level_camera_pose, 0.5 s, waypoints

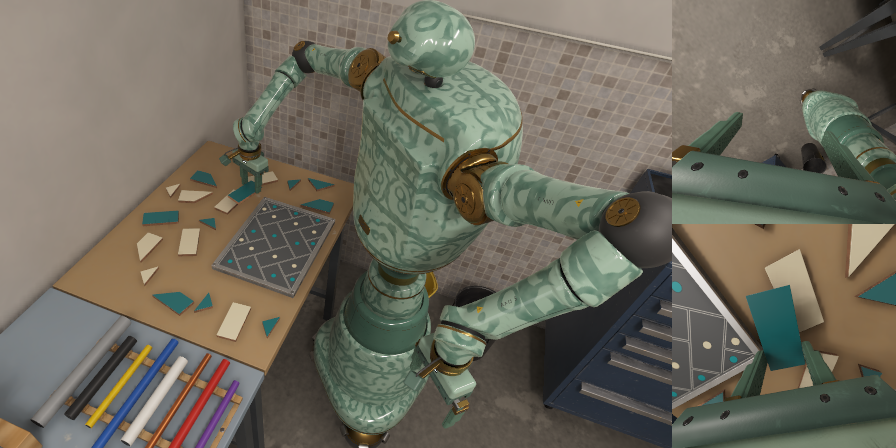R -193 950 1144, -1 100 1, -79 -2 62, 49. L 251 811 401, 0 100 0, -38 0 92, 110. Base. Camera 1808, 6 69 72, 100 -8 0
R452737536499600501421498562049 L563703350500600500462500592110 B500500500

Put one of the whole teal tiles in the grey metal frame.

R475738509499600501400499497039
